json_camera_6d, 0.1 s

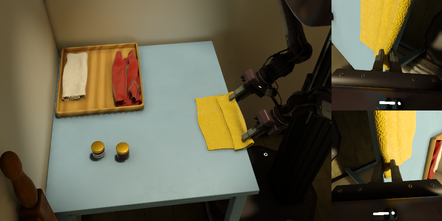R 257 -46 1388, -70 53 48, -70 -40 -58, 16. L 278 91 1268, -66 55 51, 71 24 66, 13. Base. Camera 1039, 0 -66 -75
{"right": {"position": [0.257, -0.046, 1.388], "rotation": [0.121, 0.745, -0.656, -0.705, -0.401, -0.585], "gripper": 0.016}, "left": {"position": [0.278, 0.091, 1.268], "rotation": [-0.244, -0.801, 0.547, 0.709, 0.237, 0.664], "gripper": 0.013}, "base": [0.000, 0.000, 0.000]}

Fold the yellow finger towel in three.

{"right": {"position": [0.257, -0.046, 1.388], "rotation": [0.121, 0.745, -0.656, -0.704, -0.401, -0.586], "gripper": 0.012}, "left": {"position": [0.278, 0.091, 1.268], "rotation": [-0.244, -0.801, 0.547, 0.709, 0.237, 0.664], "gripper": 0.009}, "base": [0.000, 0.000, 0.000]}
